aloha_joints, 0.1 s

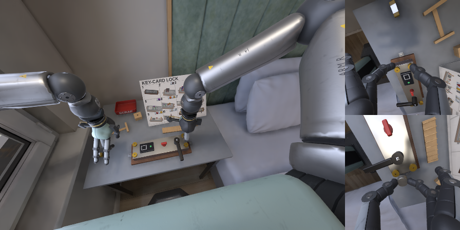R joints 123 26 -132 127 -53 9 -161, 413 -142 133, 1 -1 -100, 96 -27 1, 19, tips 0 -19 144, 23 77 145, 0 18 146, -23 85 143. L joints 113 44 -114 125 -74 9 -32, 432 203 163, 0 0 -100, 93 -36 0, 31, tips 0 25 145, 23 -102 129, 0 -24 146, -23 -102 129. Torso joints 649. Base. Camera 129 -13 656, 63 -13 -77, -20 -98 0
[1.976, 0.767, -1.990, 2.184, -1.299, 0.161, -0.557, 0.25, 0.000, 0.025, 0.145, 0.023, -0.102, 0.129, 0.000, -0.024, 0.146, -0.023, -0.102, 0.129, 2.153, 0.452, -2.309, 2.225, -0.918, 0.151, -2.815, 0.15, 0.000, -0.019, 0.144, 0.023, 0.077, 0.145, 0.000, 0.018, 0.146, -0.023, 0.085, 0.143, 0.649, 0.000, 0.000, 0.000]

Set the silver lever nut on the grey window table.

[1.979, 0.767, -1.989, 2.185, -1.300, 0.163, -0.557, 0.25, 0.000, 0.025, 0.145, 0.023, -0.102, 0.129, 0.000, -0.024, 0.147, -0.023, -0.102, 0.129, 2.089, 0.686, -2.237, 2.259, -1.091, 0.106, -2.584, 0.03, 0.000, -0.005, 0.139, 0.023, 0.077, 0.145, 0.000, -0.003, 0.137, -0.023, 0.088, 0.140, 0.648, 0.000, 0.000, 0.000]
